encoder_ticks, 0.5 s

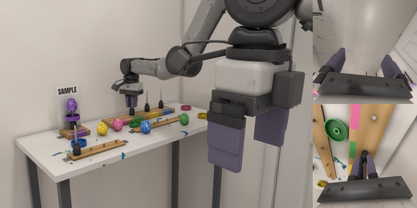R joints 16 14 78 70 -12 -87 65, 220 -669 73, 0 0 -100, 61 -79 0, 14. L joints 38 51 -58 115 -123 92 -18, 422 254 262, 1 0 -100, -96 -29 -1, 94. Torso joints 634. Base. Camera 665 493 396, -43 -87 -25, -90 44 0
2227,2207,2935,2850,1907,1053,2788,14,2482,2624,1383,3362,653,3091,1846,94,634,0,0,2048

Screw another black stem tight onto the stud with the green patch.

2277,2199,3000,2849,1836,1068,3010,28,2483,2624,1383,3361,654,3091,1846,94,634,0,0,2048
